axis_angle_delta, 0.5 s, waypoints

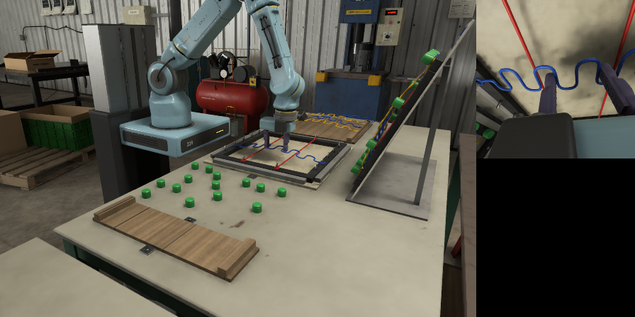R 512 17 44, 0 0 -100, -100 -3 0, 53. Base. Camera 908 -875 375, -50 79 -36, 84 53 0

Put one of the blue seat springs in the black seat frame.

position: 0.0 0.0 0.0; rotation: 0.37 -0.54 0.76 0.6; gripper: 6.8
